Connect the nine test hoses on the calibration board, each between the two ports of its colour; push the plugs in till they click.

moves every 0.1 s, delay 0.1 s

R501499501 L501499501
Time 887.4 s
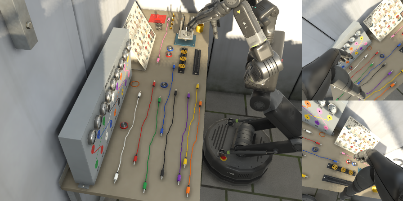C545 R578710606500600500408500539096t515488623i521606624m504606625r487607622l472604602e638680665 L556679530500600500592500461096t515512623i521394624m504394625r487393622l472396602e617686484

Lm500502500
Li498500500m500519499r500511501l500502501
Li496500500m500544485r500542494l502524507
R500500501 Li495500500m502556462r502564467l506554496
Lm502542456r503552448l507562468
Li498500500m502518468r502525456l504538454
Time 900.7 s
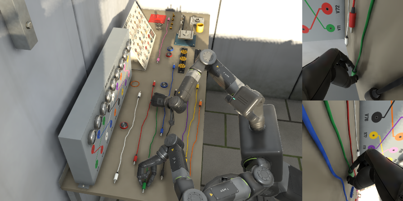C545 R509798540507565576401494514007t513531624i515563625m506543575r490541566l479539560e572739562 L491798412485565425599506485007t512468624i515437625m506456575r490460566l478461560e535758368

Rt507499501
Ri500501500 Lt506502500
Rt508499501
Rt505501501i500498500 Lt505499501i500502500
R500503502t503504500i500496500 L500501500t503497501i500504500
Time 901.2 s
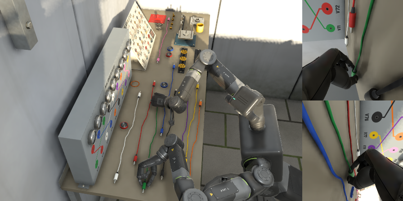C545 R509798541507565576401494514007t512531624i515563625m506543575r490541566l479539560e572739562 L490798412485564425599506485008t512470624i515437625m506456575r490460566l478461560e535758368

R499502502t503505500i501495500 L499500500e501494501
Rt503506500i501495500 Lt503495500i501506500
R501501501t503501500i501495500 Lt503494500i501506500
Rt503506498i501495498m500500499r500500499 Lt503496500i501506500
Rt503512496i502490496m500500497r500500497l500500498 Lt502494498i501506498m500500499l501500499
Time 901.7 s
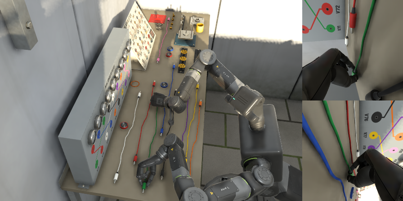C545 R508797541506565576401494514003t513533625i516560626m506543575r490541566l479539560e572739562 L490797412485565425599506485004t513467625i515440626m506456575r490460566l478461560e536756368

Rt504517494i503485494l500500497 Lt503488496i502512495m500500497r500499498l501500497
Rm500500497r500500497 Lt504483494i503517493r500500497
Rt503515495m500500497r500500497l501500497 Lm500500497r500500497
R502500499t503521492i504477490m500500497r500500497 L501498500t504478491i505524489m500500497r500500497l501500497
R502496498t504525490i505473488m500500497r500500497l501501498 L501494502t504474489i505527487m500500497r500500497e500495503
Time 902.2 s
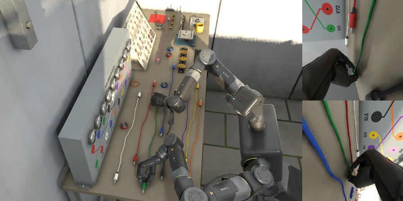C545 R508797541506565576401494514001t514535624i516559625m506544571r490540563l479539556e572739562 L490797412485565425599506485002t513465624i516441626m506456572r490460563l479461557e536756368

R501489495500499499500t504526489i505473487m500500497r500500497l500500498 L501488503t504473488i505528486m500500497e501490503
R500480491500498499500t504523491i504477490m500500497l500500498 L501479505500502500500t503480493i504521492m500500497r500500497l500500498e502487504
R497475486499495499500t503516495i502486495m500500497r500501497l500500498 L499475505500505499500t503488496i502513495m500500497l500500498e504486501
R494475480498491498500t503512497i501489496m500500497l500501498 L497475505500510497500m500500497r500499497l500499498
R491477475497487497500m500500497 L494478504500514495500t506488497m500500497l500499498
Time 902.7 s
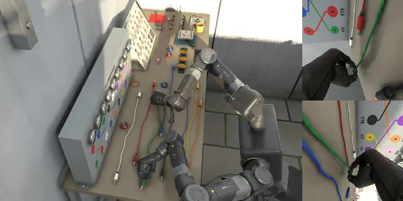C545 R507792538505565576401495511001t512535624i518558625m506544566r490540559l479539553e573736561 L490791414483565425598505483001t511465624i521442626m506456567r490460559l479461554e537752369

R489479472497484497500m500501498r500501499l500501499 L491480502500517494500m500500497
R487480469496482496500m500501498l500501499 L489480502500519494500
R487481469496481496500e500494494 L490481501500520493500t504484495i501514495m500499498r500499499l500499499
R487481469496481496500t503513496r499501499l500501499 L491481501500520494500t503481494i501517494
R487480470497481497500t504515495i502487495l500501500 L490481501499520494500t503478492i502519492
